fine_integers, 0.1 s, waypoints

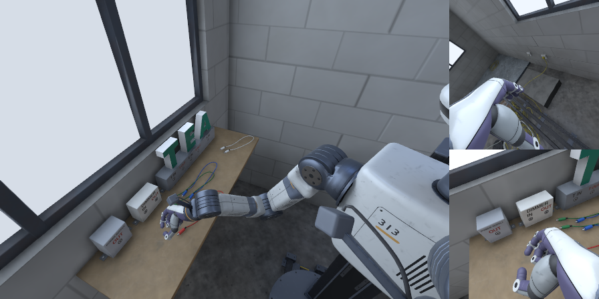R 469 -483 937, 71 7 -70, -14 -96 -23, 13, tips 17 27 106, 18 67 107, 6 43 74, -10 40 66, -22 39 60. L 451 -13 1244, 0 0 -100, -100 0 0, 96, tips 15 12 123, 21 -106 124, 4 -106 125, -13 -107 122, -28 -104 102. Base. Camera 517 -78 1593, -47 -61 -64, -79 61 0
46929,-48284,93663,-27367,3363,-11234,1284,1718,2717,10612,1765,6655,10747,621,4347,7443,-1009,3981,6572,-2152,3893,5965,45132,-1324,124355,22215,-22192,7,9600,1501,1196,12309,2112,-10563,12425,396,-10616,12531,-1257,-10692,12153,-2815,-10435,10223,0,0,0

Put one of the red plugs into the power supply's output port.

40971,-50400,86812,-29616,3867,-8990,1331,1720,2710,10614,1764,6657,10742,592,4364,7408,-1014,3988,6564,-2108,3882,5908,45122,-1322,124349,22217,-22197,3,9600,1501,1196,12309,2112,-10563,12425,396,-10616,12531,-1257,-10692,12153,-2816,-10435,10223,-4,11,0
